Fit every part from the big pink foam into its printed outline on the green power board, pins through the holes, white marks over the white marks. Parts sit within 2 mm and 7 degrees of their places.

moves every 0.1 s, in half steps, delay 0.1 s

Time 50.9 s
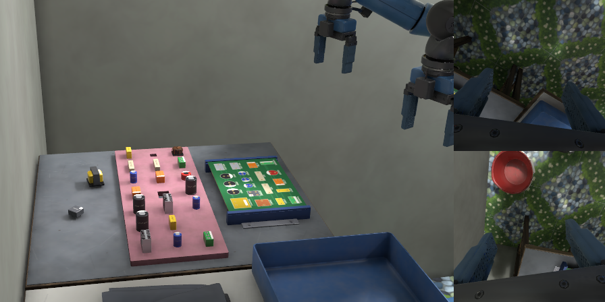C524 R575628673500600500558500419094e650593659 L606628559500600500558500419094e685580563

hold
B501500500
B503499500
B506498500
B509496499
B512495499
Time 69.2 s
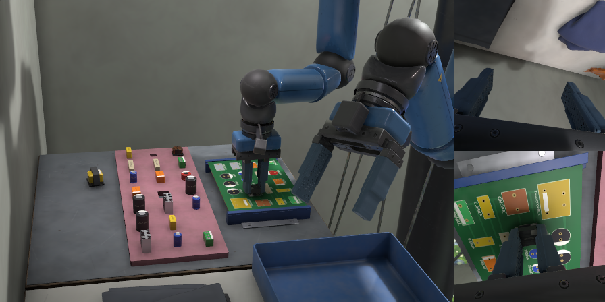C524 R521668572500600500402500478022e569617635 L536599431457573447560480423094e600608509

R500504500500500500490
R500510500
R500512500
R500512500
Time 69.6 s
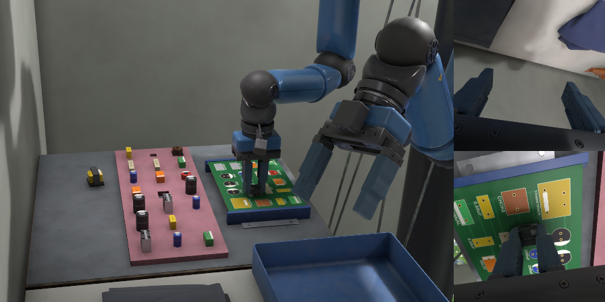C524 R521669572500600500402500478022e569617635 L536599431457573447560480423094e600608509

R500512500
R500516500
R500518500
R500516500
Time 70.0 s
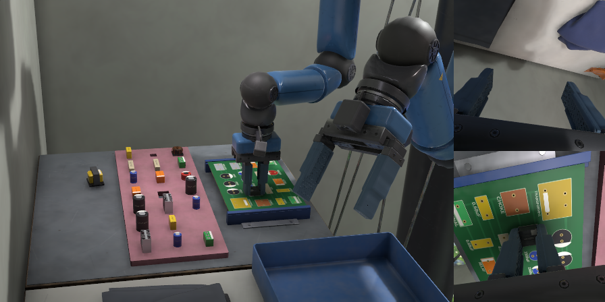C524 R521669572500600500402500478022e569617635 L536599431457573447560480423094e600608509

R500508500
R500502500
R500500500
hold
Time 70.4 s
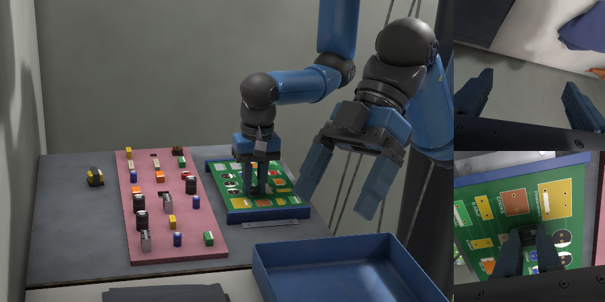C524 R521669572500600500402500478022e569617635 L536600431457573447560480423094e600609509

hold
R502500500500500500510
R502500500500500500507
hold
hold
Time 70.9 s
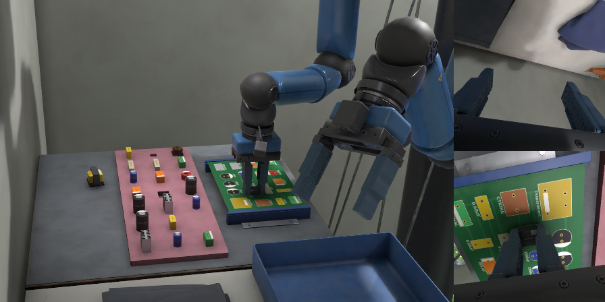C524 R521669572500600500402500478026e570617635 L536599431457573447560480423094e600608509

R500496500
R500486500
R498476500
R492470498
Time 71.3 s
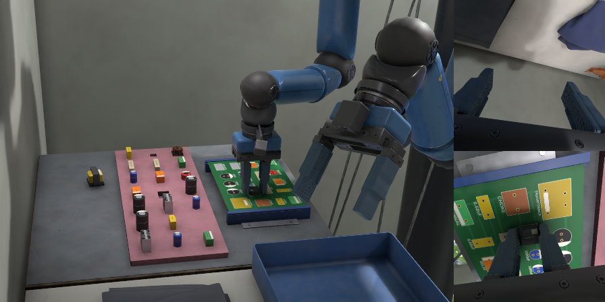C524 R522667572500600500402500478029e569617635 L536599431457573447560480423094e600608509

R484470493500500500505
R464480487
R441492482
R415500473
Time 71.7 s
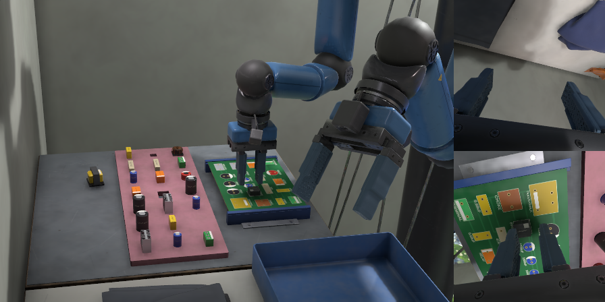C524 R516662570500600500402500478029e565617629 L536599431457573447560480423094e600608509

R395500466
R385500463500502502500
R385500463
R401498468
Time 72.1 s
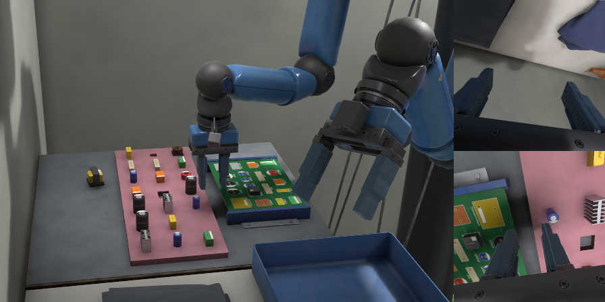C524 R492662562500600500402500479034e548615614 L536599431457573447560480423094e600608509

R421498475
R449502484
R472506491
R488504496
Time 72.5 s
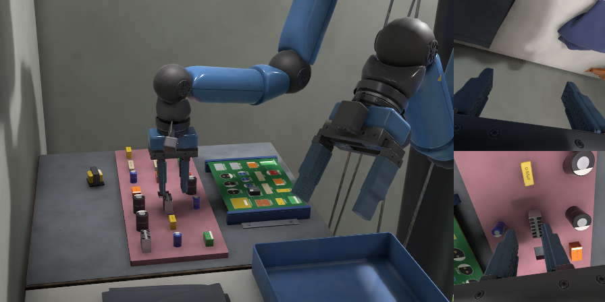C524 R477663558500600500402500479034e538611608 L536600431457573447560480423094e600608509

hold
hold
hold
R500508500
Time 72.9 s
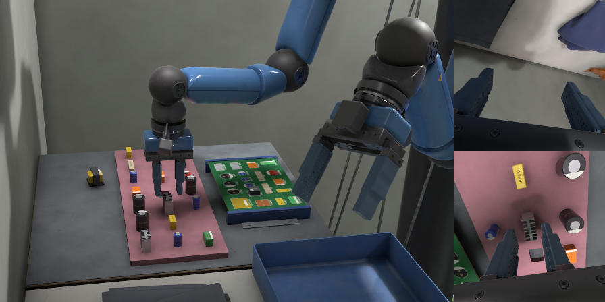C524 R476663557500600500402500479034e538611608 L536599431457573447560480423094e600608509

R500516500
R500522500
R500522500
R500516500
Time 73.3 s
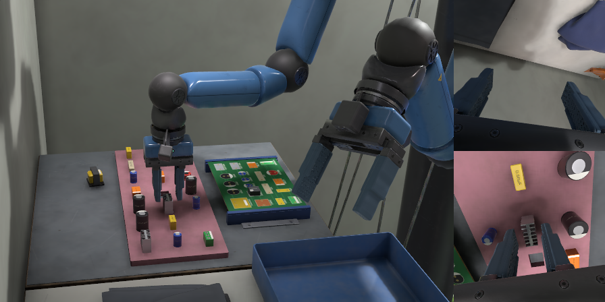C524 R476667557500600500402500479034e538611608 L536599431457573447560480423094e600608509

R500510500500500500479
hold
R500500500
hold
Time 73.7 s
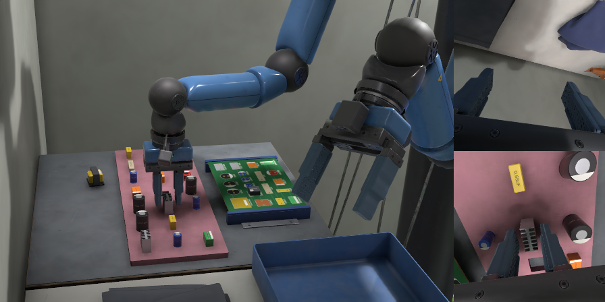C524 R476669557500600500402500479017e538611608 L536599431457573447560480423094e600608509

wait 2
R500498500500500500495
R500488500
R502472502
R507454514
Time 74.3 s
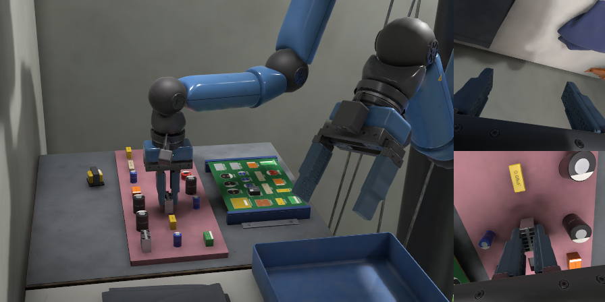C524 R476667557500600500402500479016e538611608 L536599431457573447560480423094e600608509

R517444529
R528454549
R541474572
R552490594
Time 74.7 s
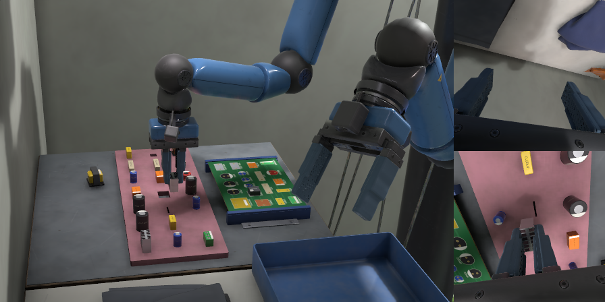C524 R481657565499600500402499479016e545614615 L536600431457573447560480423094e600608509

R560498606
R564502613
R562506608
R552520592
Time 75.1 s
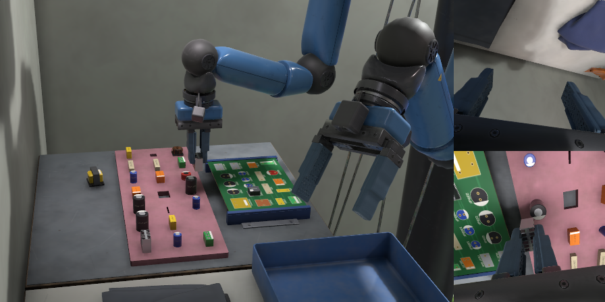C524 R494656589500600499402499479016e564617629 L536599431457573447560480423094e600608509

R543532576
R528530551
R515522529
R506512512
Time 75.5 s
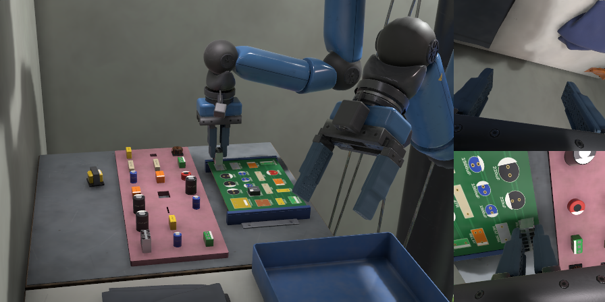C524 R502662603500600500402500479016e575617633 L536599431457573447560480423094e600608509

R502504504
hold
hold
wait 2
R500502500
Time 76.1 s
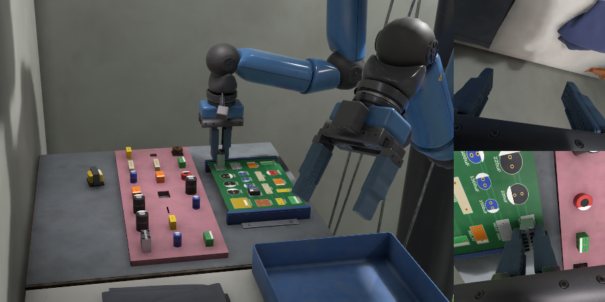C524 R502663604500600500402500479016e576617634 L536599431457573447560480423094e600608509

R500506500500502500500
R502508500
R502508500
R500508500
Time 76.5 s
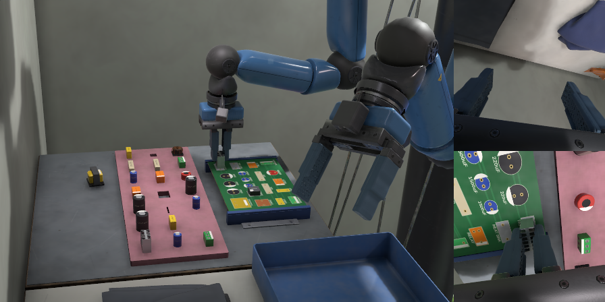C524 R502665604499600500402500480016e576617634 L536599431457573447560480423094e600608509

hold
R500502500
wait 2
R500500500500500500510
R502500500500500500507
hold
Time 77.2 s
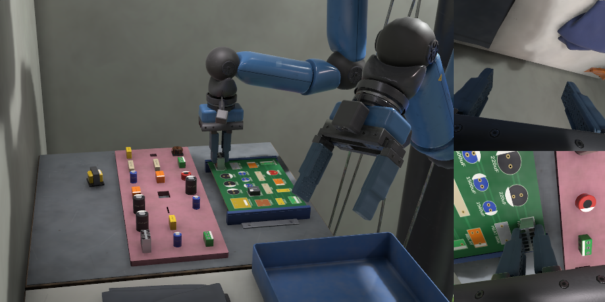C524 R502665604500600500402500480016e576617634 L536599431457573447560480423094e600608509

hold
hold
R500500500
R498494500
